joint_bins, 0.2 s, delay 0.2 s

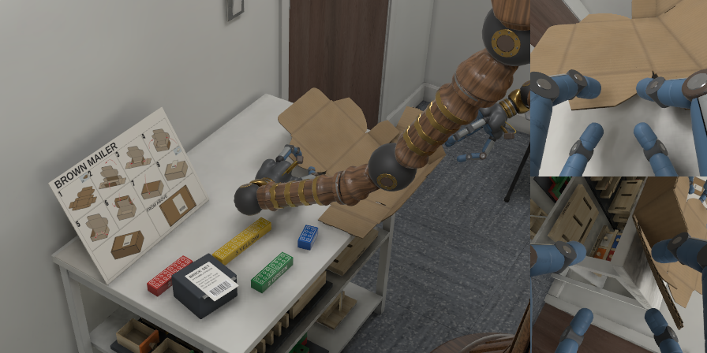R joints 6 4 37 70 56 -94 -67, 546 -312 29, 41 78 -47, 78 -4 62, 100, tips 0 -60 179, 60 0 179, 0 60 179, -59 0 178. L joints 13 24 16 43 66 -88 -15, 710 192 83, 32 -90 -28, -91 -37 17, 60, tips 0 40 178, 39 0 179, 0 -40 179, -40 0 179. Torso joints 548. Base. Camera -609 1475 1445, 60 -53 -60, -67 -75 -1

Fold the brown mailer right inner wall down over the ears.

128 127 128 129 128 128 128 131 128 128 128 128 128 128 128 128 128 128 128 128 117 127 128 129 132 137 131 64 128 122 128 120 128 128 128 135 128 136 128 128 128 128 128 128
